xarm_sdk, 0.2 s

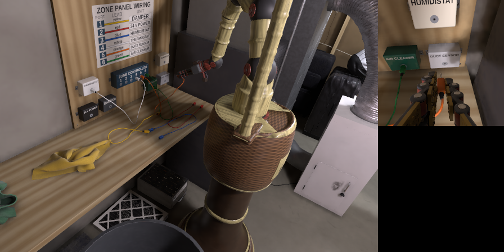R 607 -317 1039, 81 -3 -58, -4 -100 -1, 13. Base. Camera -228 1006 1738, 39 -72 -58, -83 -55 12
arm.set_servo_cartesian([606.9, -317.1, 1038.9, -179.1, -54.5, -2.9])
arm.set_gripper_position(81)
base.move(0.0, 0.0, 0.0)

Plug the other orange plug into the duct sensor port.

arm.set_servo_cartesian([639.8, -330.9, 995.9, -180.3, -54.3, -1.5])
arm.set_gripper_position(0)
